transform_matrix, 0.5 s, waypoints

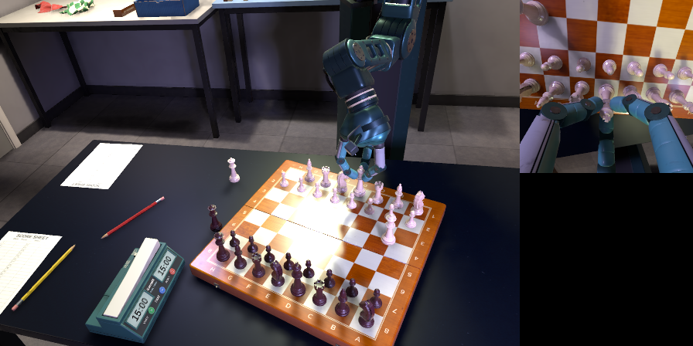R 424 -262 90, 0 -1 -100, -92 -39 1, 10, tips 0 -14 152, 12 7 151, -11 6 151. Camera 1072 -540 631, -79 7 -60, 16 98 -10
matrix: 0.387 -0.922 -0.003 0.424 -0.922 -0.387 -0.013 -0.262 0.010 0.008 -1.000 0.090; gripper: 0.010; thumb: 0.000 -0.014 0.152; index: 0.012 0.007 0.151; middle: -0.011 0.006 0.151

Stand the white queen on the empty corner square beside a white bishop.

matrix: 0.387 -0.922 -0.002 0.423 -0.922 -0.387 -0.013 -0.261 0.011 0.007 -1.000 0.087; gripper: 0.022; thumb: 0.000 -0.020 0.152; index: 0.018 0.010 0.151; middle: -0.018 0.010 0.151
